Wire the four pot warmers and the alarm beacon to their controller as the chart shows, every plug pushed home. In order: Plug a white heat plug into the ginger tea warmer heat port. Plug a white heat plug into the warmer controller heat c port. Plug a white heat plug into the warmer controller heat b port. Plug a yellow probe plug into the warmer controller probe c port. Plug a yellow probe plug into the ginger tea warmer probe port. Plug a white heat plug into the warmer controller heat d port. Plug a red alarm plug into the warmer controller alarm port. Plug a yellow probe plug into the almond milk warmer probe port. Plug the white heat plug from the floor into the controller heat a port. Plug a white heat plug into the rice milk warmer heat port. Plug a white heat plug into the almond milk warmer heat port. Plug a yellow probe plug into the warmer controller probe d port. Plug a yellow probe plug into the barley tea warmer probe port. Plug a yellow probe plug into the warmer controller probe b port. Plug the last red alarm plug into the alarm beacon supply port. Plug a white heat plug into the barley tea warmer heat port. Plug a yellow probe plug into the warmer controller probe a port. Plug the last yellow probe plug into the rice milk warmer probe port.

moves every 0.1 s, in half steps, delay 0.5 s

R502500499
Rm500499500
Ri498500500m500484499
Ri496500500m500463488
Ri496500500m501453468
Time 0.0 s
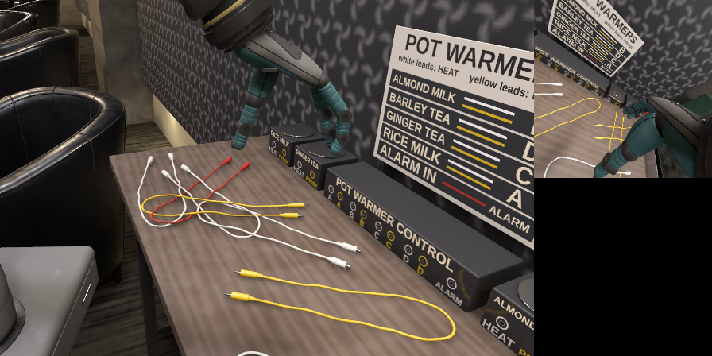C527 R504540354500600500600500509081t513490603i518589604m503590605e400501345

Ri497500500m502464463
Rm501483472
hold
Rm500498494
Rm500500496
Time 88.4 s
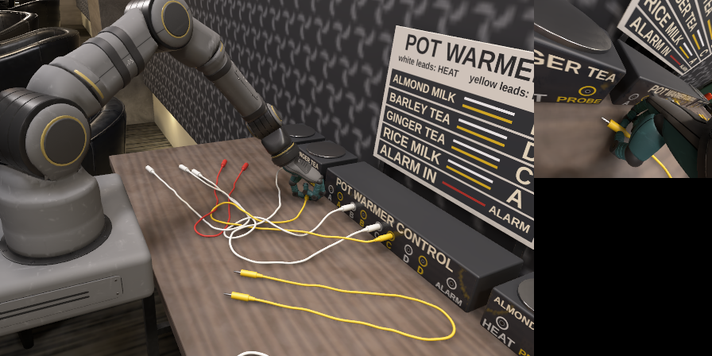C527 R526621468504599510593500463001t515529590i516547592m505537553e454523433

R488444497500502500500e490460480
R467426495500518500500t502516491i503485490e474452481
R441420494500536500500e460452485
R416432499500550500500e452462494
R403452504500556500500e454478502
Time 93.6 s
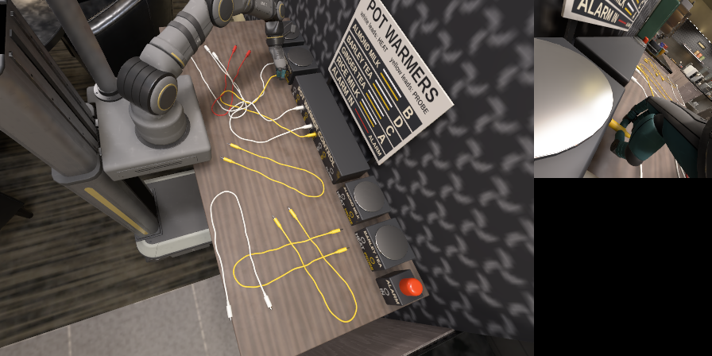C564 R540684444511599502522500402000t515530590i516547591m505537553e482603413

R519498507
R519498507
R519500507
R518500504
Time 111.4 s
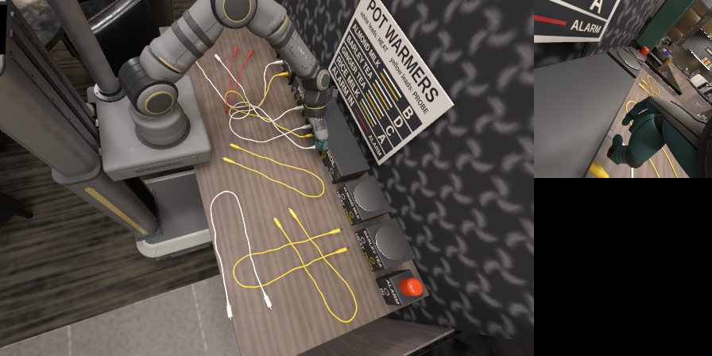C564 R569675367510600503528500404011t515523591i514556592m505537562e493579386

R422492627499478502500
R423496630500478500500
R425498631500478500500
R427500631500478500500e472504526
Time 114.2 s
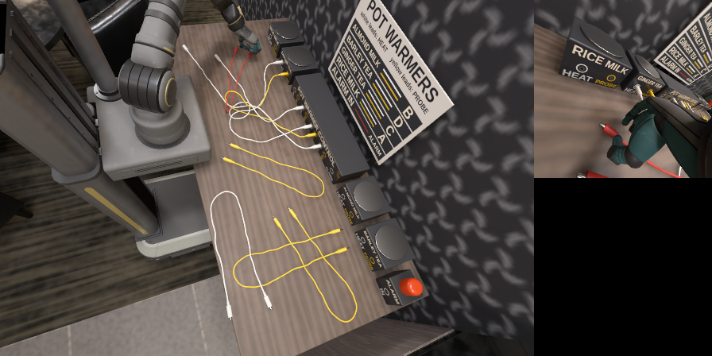C564 R510687473504599509594500465011t515523591i514556592m505537562e463592416

hold
Rt500503500i500497500
Rt500505500i500495500
hold
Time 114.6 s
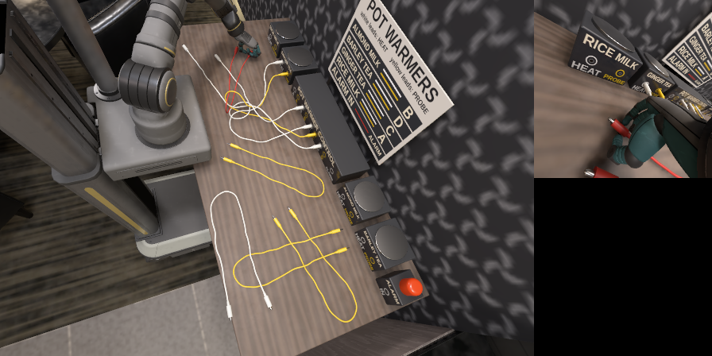C564 R510690473504599510594500465011t515523591i514556592m505537562e463594417

Ri501495500
Ri501495500
Rt500501500i501495500
Rt500497499i500499499
Rt500500498i500498498
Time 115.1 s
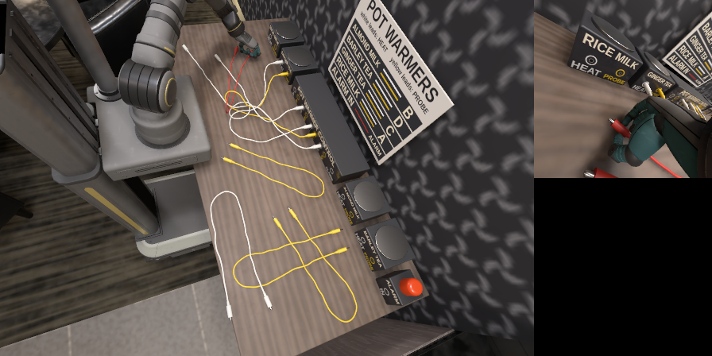C564 R510690473504599510594500465005t515527591i515552592m505537562e463594417

Rt500504497i500497497m500500497
Rt501506498i501496498
hold
Rt501505499i501495499m500500497
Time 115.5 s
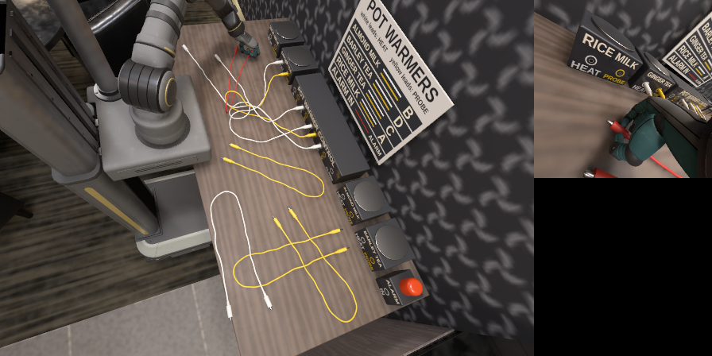C564 R510690473504599510594500465004t515526590i515549592m505537562e463594417

hold
Ri501494498m500500497
Rt501506498i501494497m500500497
hold
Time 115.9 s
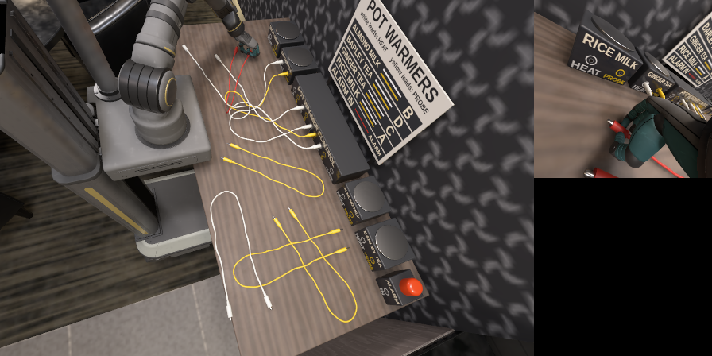C564 R510690473504599510594500465002t515528589i516548591m505537559e463594417

R501498498t501508497i501492496m500500498
R501492498t502513494i502488493
R501480498t502516491i503485490m500501499
R502462494m500501499
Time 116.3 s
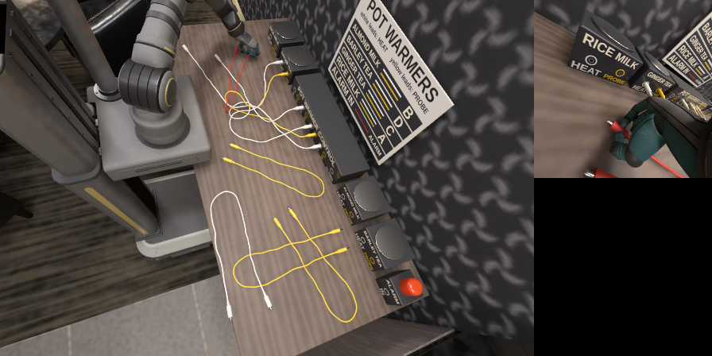C564 R510690473504599510594500465002t515528590i516548592m505537555e463594417

R508444484500504500500t502516491i504484489
R520434450500516500500m500500499
R532434414500528500500
R542448385500534500500
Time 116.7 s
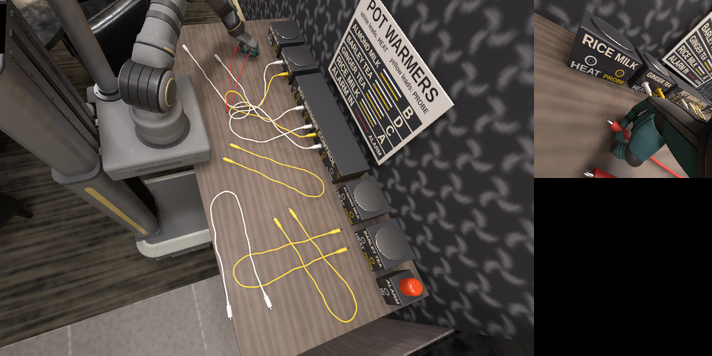C564 R510689473504599510594500465001t515529590i515547592m505537554e463593417

R546462374500532500500
R548474366498530499500e516450446
R549482365497528501500e518456447
R549486365497526501500
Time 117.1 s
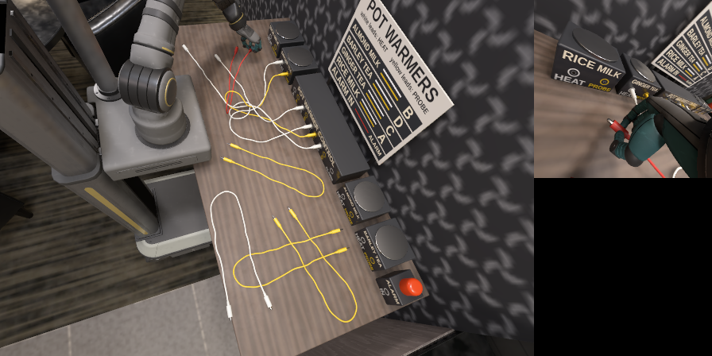C564 R514676463505599510589500455001t515529590i515547592m505538553e463584411

R551490365499526502500
R551492365500524500500
R549494365500522500500
R549496365498522499500
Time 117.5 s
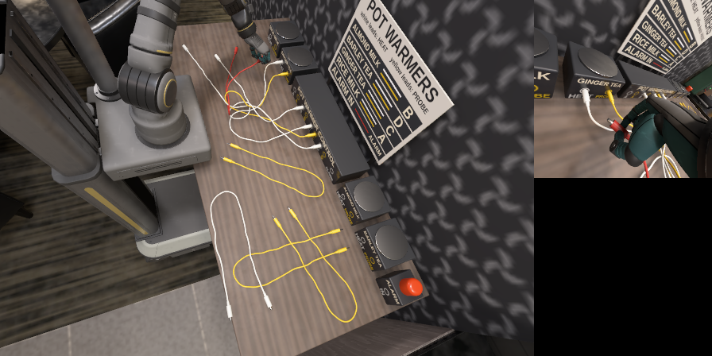C564 R523672439507599509579500439001t515529590i515547592m505538553e465573401

R549498365498522499500
R551498365498520499500
R549500365500520500500
R549502365500520500500
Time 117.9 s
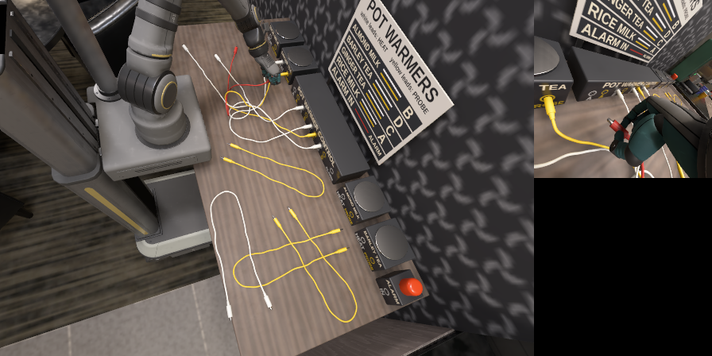C564 R532670414508599508569501428001t515529590i515547592m505538553e467568393

R549504365500520500500
R551508365498518499500
R551508365498518499500
R549512365500520500500
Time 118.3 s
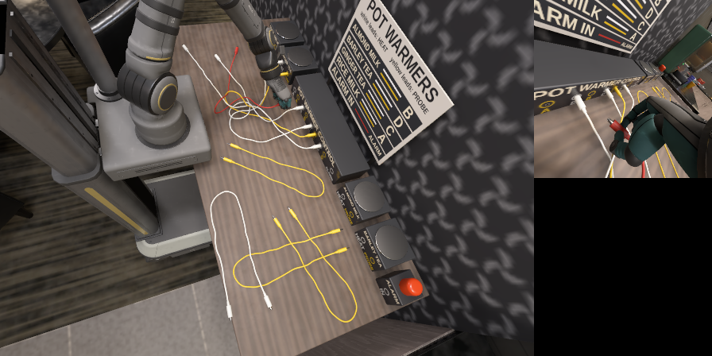C564 R541670392509599507560500420001t516529590i515547592m505538553e471565386

R548514366500520500500
R546520372500520500500
R542524385498518499500
R531528416498516499500
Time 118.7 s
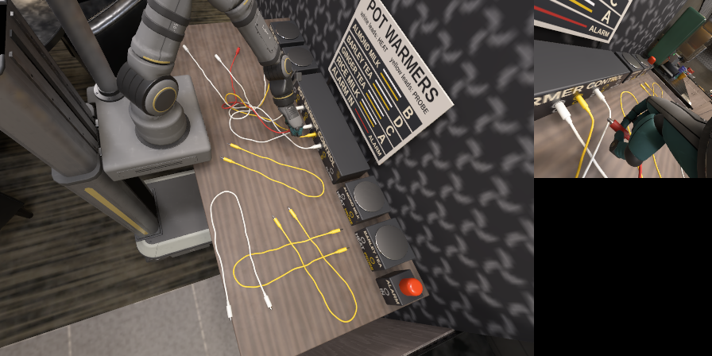C564 R550672367509599506550500413001t516529590i515547592m505538553e478567383

R520526448501514498500
R510516476
R503506491
R501502498498500499500
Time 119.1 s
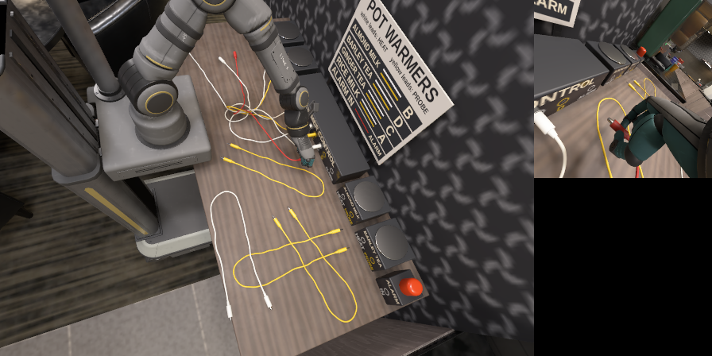C564 R558675343510599504538500408001t516529590i515547591m505538553e489572378

R500500500
hold
R504500501
R515506505
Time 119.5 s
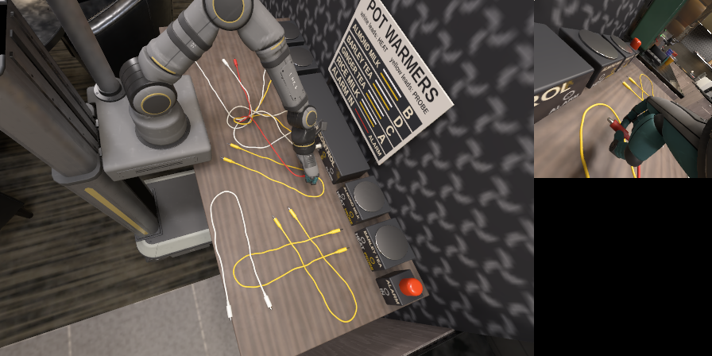C564 R561679336511599504533500405001t516529590i515547591m505538553e494576376

R532512511500498500500
R551518518500494500500
R563520520500490500500t500516492
R560518521502490501500
